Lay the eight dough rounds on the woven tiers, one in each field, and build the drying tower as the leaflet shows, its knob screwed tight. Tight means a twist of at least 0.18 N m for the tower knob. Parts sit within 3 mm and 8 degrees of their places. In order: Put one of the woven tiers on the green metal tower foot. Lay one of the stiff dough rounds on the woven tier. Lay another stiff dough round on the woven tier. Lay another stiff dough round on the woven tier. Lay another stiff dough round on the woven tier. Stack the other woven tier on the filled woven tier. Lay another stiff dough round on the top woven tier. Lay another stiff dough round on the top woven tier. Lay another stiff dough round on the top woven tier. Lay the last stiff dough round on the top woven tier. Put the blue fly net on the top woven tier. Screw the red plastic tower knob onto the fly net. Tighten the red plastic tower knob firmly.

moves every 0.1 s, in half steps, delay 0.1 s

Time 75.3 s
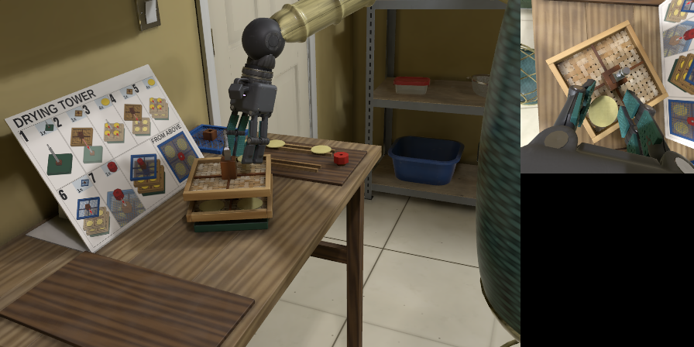C525 R484610503475594477432500573049e603524565

R500516503
R500520503
R498516501500498500507
R499510498
hold
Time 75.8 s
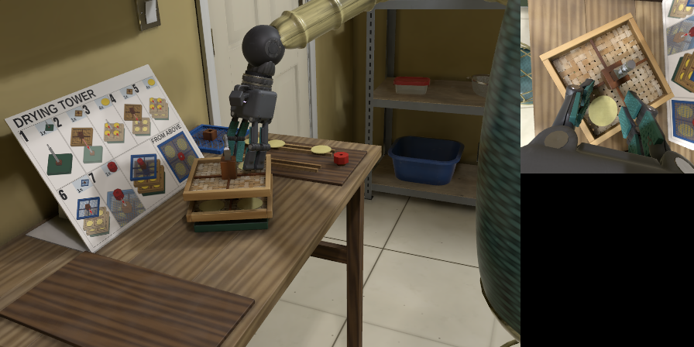C525 R483614503475594477431500572056e603526566

hold
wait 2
R500482500e507500502
R504466505500502500500
R521468527500512500500
R540480555500520500510e567492512
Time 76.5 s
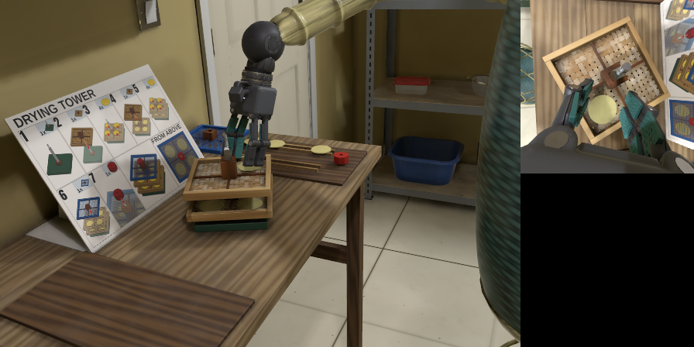C525 R484610504475594477432500573056e604525566

R552498574500526500500e582504515
R556514583500528500500e587512514
R556522583500528500500e584514511
R556522580500526500500e582514508
R556520580500526500500e579514505
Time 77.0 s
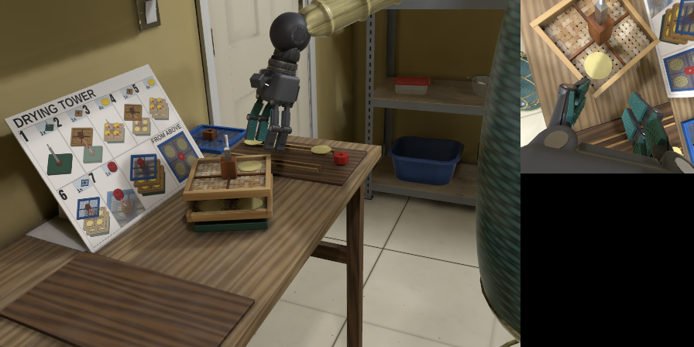C525 R497611522470594483450500587066e625526569

R558522582500528500500e577514502
R558524582500528500500e576520500
R556522580502528499500e572520498
R558522582502528499500
R556524580500528500500
